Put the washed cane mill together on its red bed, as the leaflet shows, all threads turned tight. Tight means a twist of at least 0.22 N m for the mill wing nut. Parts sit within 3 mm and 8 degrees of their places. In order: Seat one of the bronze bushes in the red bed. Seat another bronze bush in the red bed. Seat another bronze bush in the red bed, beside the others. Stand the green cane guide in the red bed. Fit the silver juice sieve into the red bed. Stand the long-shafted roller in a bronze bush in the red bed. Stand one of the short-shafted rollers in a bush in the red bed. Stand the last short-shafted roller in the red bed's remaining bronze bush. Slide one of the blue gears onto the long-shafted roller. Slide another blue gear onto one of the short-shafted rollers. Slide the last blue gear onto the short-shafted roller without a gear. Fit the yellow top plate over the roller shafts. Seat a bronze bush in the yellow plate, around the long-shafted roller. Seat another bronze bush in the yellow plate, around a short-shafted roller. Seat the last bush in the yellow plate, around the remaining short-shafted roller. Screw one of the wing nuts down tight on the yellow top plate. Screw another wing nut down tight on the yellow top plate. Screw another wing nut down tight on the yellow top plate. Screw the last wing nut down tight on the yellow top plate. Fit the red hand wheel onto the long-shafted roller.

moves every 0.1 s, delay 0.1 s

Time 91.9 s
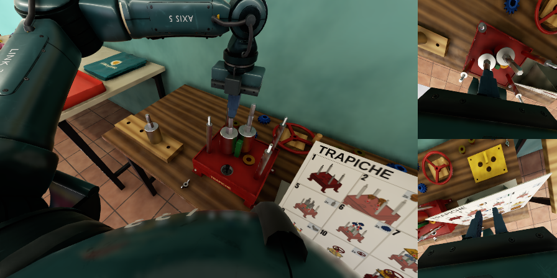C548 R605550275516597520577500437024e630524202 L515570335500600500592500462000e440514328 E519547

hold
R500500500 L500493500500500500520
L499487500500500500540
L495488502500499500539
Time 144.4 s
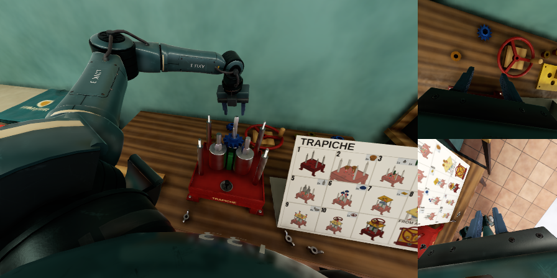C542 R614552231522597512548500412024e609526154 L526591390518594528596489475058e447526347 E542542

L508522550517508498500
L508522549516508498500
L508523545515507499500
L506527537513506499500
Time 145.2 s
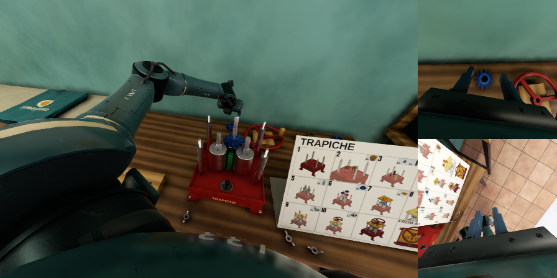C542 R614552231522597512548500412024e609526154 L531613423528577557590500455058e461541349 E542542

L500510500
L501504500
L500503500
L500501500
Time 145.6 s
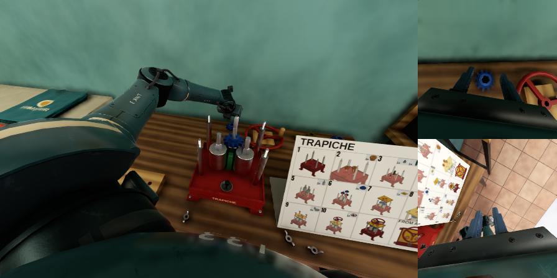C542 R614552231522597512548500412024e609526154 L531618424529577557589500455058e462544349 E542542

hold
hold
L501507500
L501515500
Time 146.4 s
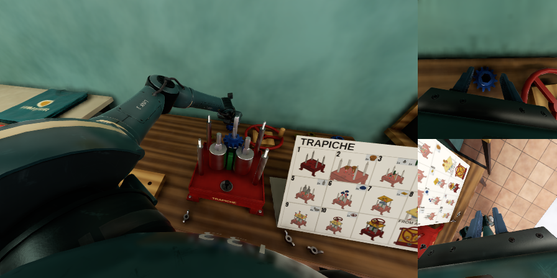C542 R614552231522597512548500412024e609526154 L532628423529577557589500455058e465549349 E542542

L500510500
L501507500
hold
L500501500
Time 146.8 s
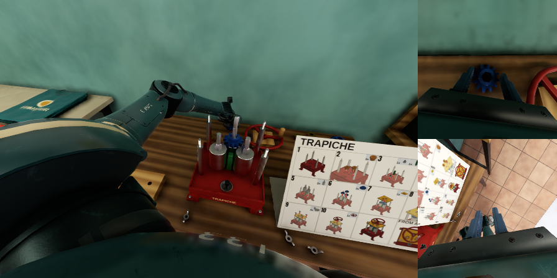C542 R614552231522597512548500412024e609526154 L532632423529577557589500455058e467552348 E542542

hold
L499500500500500500464
hold
L500500500
hold
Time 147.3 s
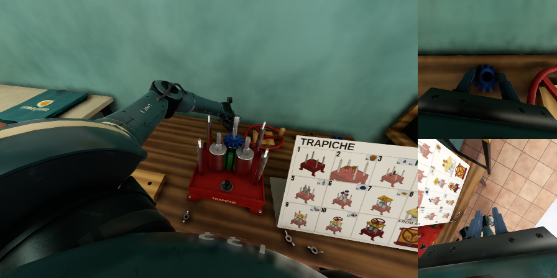C542 R614552231522597512548500412024e609526154 L532632423529577557589500455047e467552348 E542542

hold
hold
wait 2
L500492500
L500481500
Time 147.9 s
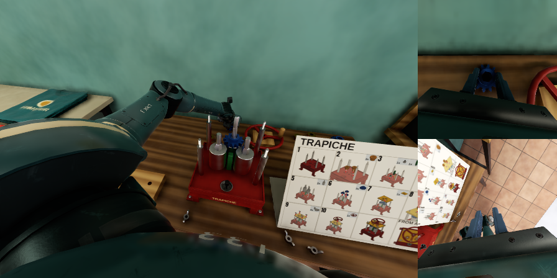C542 R614552231522597512548500412024e609526154 L532632423529577557589500455036e467552348 E542542

L500468500e490478503
L500459499e487474503
L497453496e481471502
L495450492499500500500
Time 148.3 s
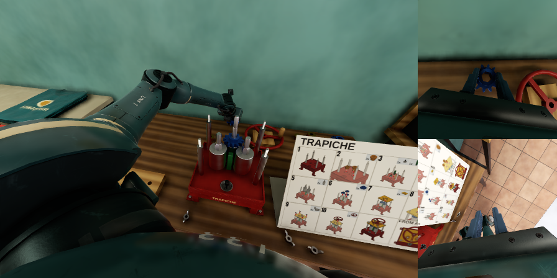C542 R614552231522597512548500412024e609526154 L532619423529577558589500455036e463544349 E542542

L492450485498500501500
L488454479496500502500
L484458473495499502500
L481464467495499502500
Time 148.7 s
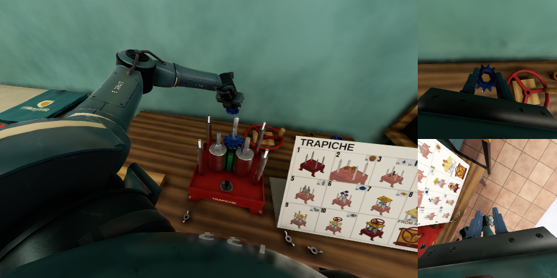C542 R614553231522597512548500412024e609526154 L528599417528578555589500455036e452533349 E542542

L479469462494499502500
L477472460494499502500
L476474459493499503500
L476475459493498503500e473491488
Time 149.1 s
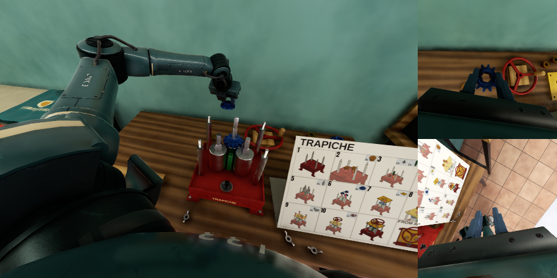C542 R614552231522597512548500412024e609526154 L519584402525583550590499457036e437527345 E542542

L476475459493498503500
L476475458493499503500
L476475458493499504500
L476475459494498504500
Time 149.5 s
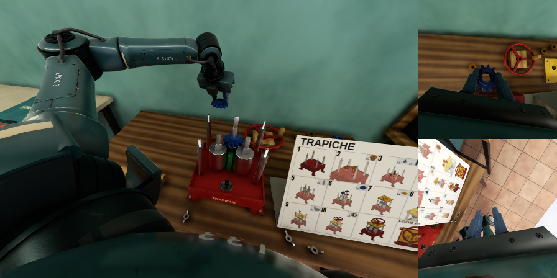C542 R614552231522597512548500412024e609526154 L509572384521588542591498459036e425524339 E542542

L476475458494498503500
L476475458493499503500
L476474459493499503500
L476474459493498503500
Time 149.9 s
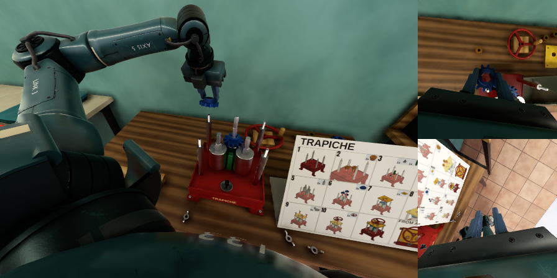C542 R614552231522597512548500412024e609526154 L499561366516592535592499461036e417526335 E542542

L478476462494498503500
L481479467494499503500e494495494
L486485475495499503500
L489489481497499502500
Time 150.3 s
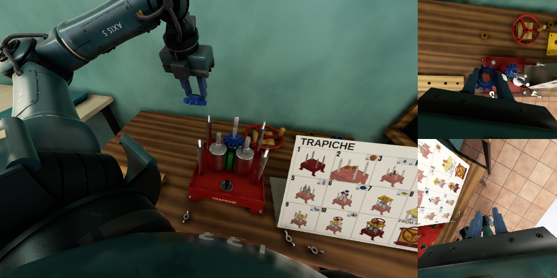C542 R614552231522597512548500412024e609526154 L489551350512595528593499462036e413526332 E542542

L493493488498499501500
L496495493
L498498497499500501500
L500499499
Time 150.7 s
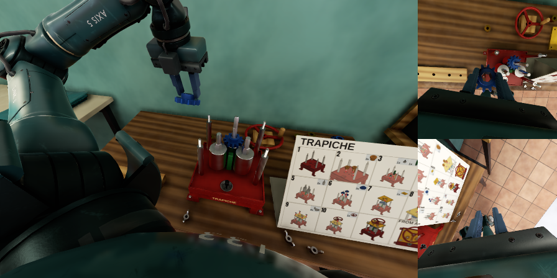C542 R614552231522597512548500412024e609526154 L486547344510596525593500464036e412525331 E542542

hold
hold
hold
B500498504
B499495511
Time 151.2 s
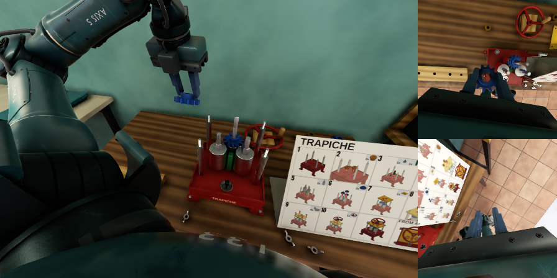C542 R614552231522597512548500412024e609526154 L486547344509597524593500464036e412525331 E542542

B499492519
B498489527
B498485535
B497482542
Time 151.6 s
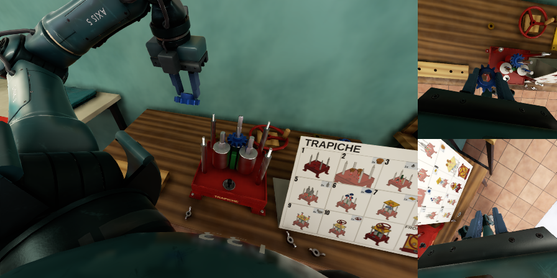C542 R614552231522597512548500412024e609526154 L486547344509597524593500464036e412525331 E542542

B497479548
B497477554
B497474561
B497472566
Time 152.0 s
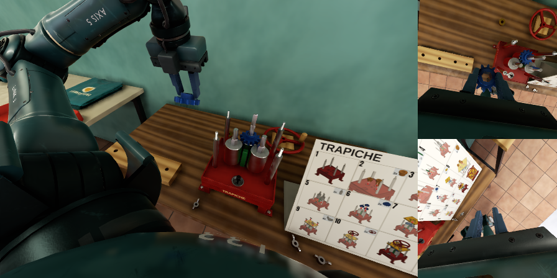C542 R614552231522597512548500412024e609526154 L486547344509597524593500464036e412525331 E542542

B496470570
B496469574
B496467578
B497466580
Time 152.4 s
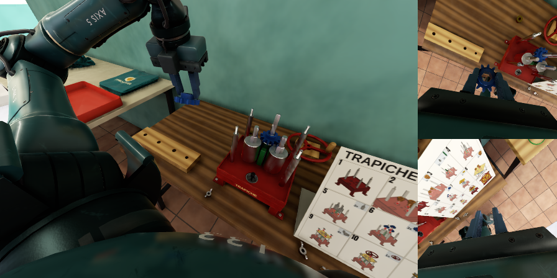C542 R614552231522597512548500412024e609526154 L486547344509597524593500464036e412525331 E542542

B497465582
B496465583
B496465583
B496465583
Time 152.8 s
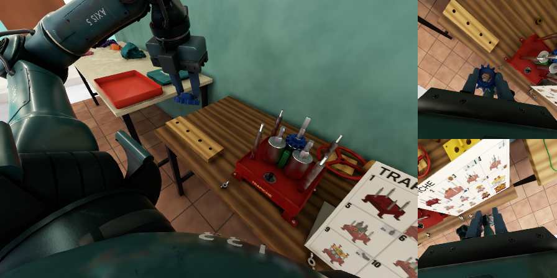C542 R614552231522597512548500412024e609526154 L486547344509597524593500464036e412525331 E542542

B496465583
B496465580
B497467577
B497469574
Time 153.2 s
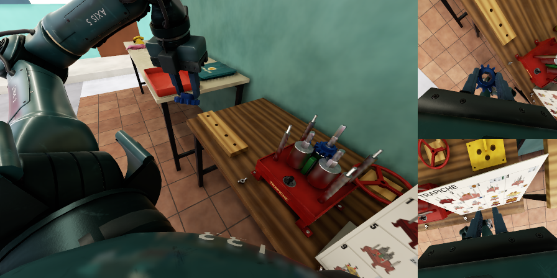C542 R614552231522597512548500412024e609526154 L486547344509597524593500464036e412525331 E542542

B497470570
B496472565
B496475559
B497478554
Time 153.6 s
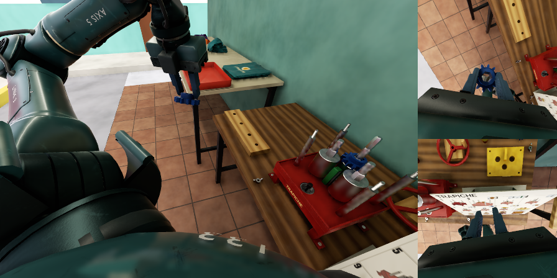C542 R614552231522597512548500412024e609526154 L486547344509597524593500464036e412525331 E542542

B498480547
B498483541
B498486533
B498489526
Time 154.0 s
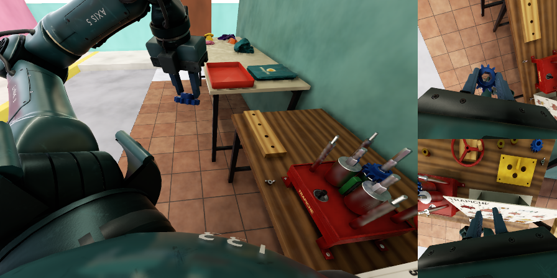C542 R614552231522597512548500412024e609526154 L486547344509597524593500464036e412525331 E542542

B498493517
B499496510
hold
hold
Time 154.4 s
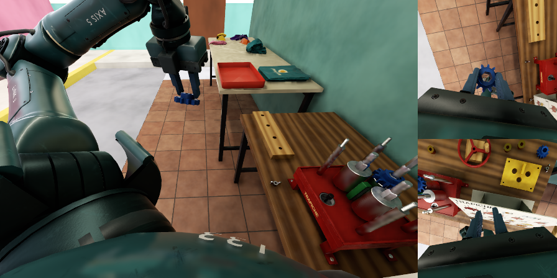C542 R614552231522597512548500412024e609526154 L486547344509597524593500464036e412525331 E542542

hold
hold
E494499
E474497
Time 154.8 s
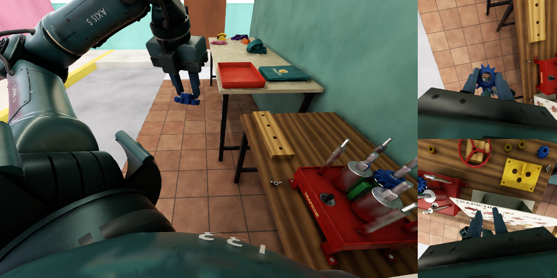C542 R614552231522597512548500412024e609526154 L486547344509597524593500464036e412525331 E542542

E442493
E408490
E381487
E367485
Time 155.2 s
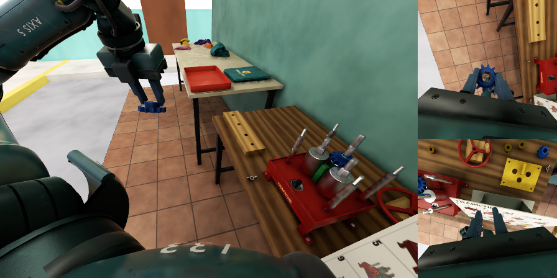C541 R610552260518597518569500427024e625527185 L457548337503597526599500489036e389525305 E527541

E366485
E381486
E408490
E444494
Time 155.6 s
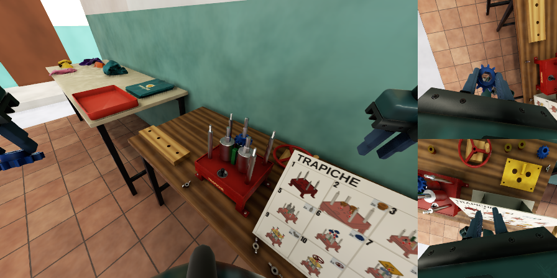C537 R577554314506597525597500474024e630528257 L407549298489597523590500543036e366527235 E495537

hold
hold
hold
hold
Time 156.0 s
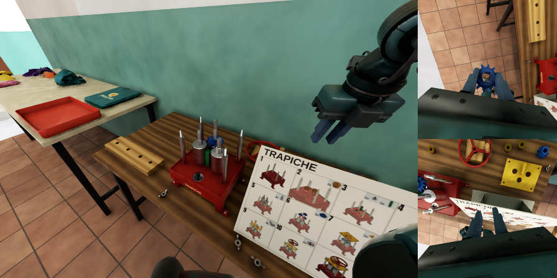C536 R565554324503597525599500488024e625528275 L398549284486597522584500555036e366527217 E487536

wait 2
L506501506501501500500
L514502512502502500500
L523503520503503501500
L529503526504503501500
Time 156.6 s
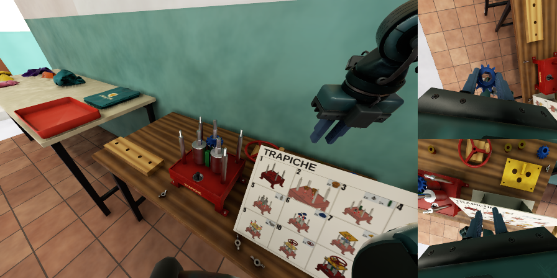C536 R565554324503597525599500488024e625528275 L401550287486596523584500554036e367525219 E487536

L535504531505504501500
L538504534505505501500e513472534
L540505535505505501500
L540504535506505502500
